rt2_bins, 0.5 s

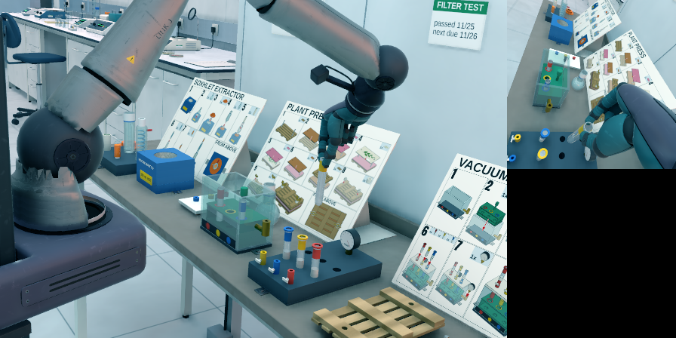R 571 -111 1034, -10 15 -98, 64 77 5, 4, tips 15 32 124, 16 57 125, 7 44 63, -10 41 56, -21 41 52. Base. Camera -375 -707 1340, 74 61 -29, 65 -76 7

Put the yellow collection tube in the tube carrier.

0 130 225 130 128 128 128 255 128 128 128 128 128 128 128 129 128 128 129 128 127 129 127 128 128 128
